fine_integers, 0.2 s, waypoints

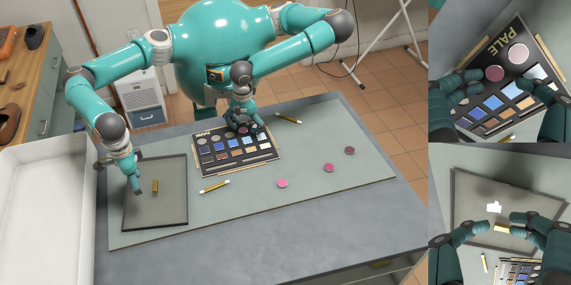R 554 -383 86, 0 0 -100, -99 -16 0, 27, tips 0 -23 129, 12 21 130, -12 22 130. L 396 -11 36, 0 0 -100, 70 71 0, 47, tips 0 33 130, 12 -31 131, -12 -31 131. Base. Camera 1187 -213 877, -67 8 -74, 22 97 -10
55436,-38257,8582,-23895,20369,-49,2748,0,-2292,12907,1151,2148,13033,-1151,2184,13038,39608,-1092,3613,11895,29032,31,4662,0,3253,12967,1151,-3120,13076,-1152,-3120,13072,0,0,0

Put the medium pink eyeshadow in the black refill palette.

55411,-38276,8576,-23888,20387,-70,2743,0,-2212,12917,1152,2087,13015,-1152,2172,13028,43535,-299,4613,11886,29031,29,4371,0,3077,12933,1152,-2980,13129,-1151,-2951,13056,-12,20,1
